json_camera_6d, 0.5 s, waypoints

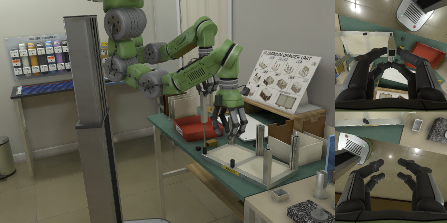R 199 67 1017, 6 95 30, 58 21 -79, 29, tips 18 -23 147, 18 23 147, -18 23 147, -18 -23 146. L 161 -82 1289, 6 95 30, -57 -22 79, 14, tips 18 16 147, 18 -14 147, -18 -6 143, -18 7 144. Base. Camera 621, -6 -95 -30
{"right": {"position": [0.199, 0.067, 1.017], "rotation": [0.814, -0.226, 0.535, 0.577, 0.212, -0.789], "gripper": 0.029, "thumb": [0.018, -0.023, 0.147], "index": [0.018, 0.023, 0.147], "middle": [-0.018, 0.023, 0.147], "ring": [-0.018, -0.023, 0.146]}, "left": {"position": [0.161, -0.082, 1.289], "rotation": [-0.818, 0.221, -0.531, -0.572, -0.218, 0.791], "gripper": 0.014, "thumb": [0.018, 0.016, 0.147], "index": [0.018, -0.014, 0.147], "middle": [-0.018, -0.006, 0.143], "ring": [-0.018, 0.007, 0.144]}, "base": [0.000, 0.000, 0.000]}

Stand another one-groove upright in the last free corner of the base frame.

{"right": {"position": [0.199, 0.067, 1.017], "rotation": [0.814, -0.225, 0.535, 0.577, 0.212, -0.789], "gripper": 0.030, "thumb": [0.018, -0.023, 0.147], "index": [0.018, 0.023, 0.147], "middle": [-0.018, 0.023, 0.147], "ring": [-0.018, -0.023, 0.146]}, "left": {"position": [0.166, 0.008, 1.317], "rotation": [-0.813, 0.235, -0.533, -0.579, -0.224, 0.784], "gripper": 0.000, "thumb": [0.018, 0.006, 0.143], "index": [0.018, -0.001, 0.142], "middle": [-0.018, -0.002, 0.142], "ring": [-0.018, 0.003, 0.142]}, "base": [0.000, 0.000, 0.000]}
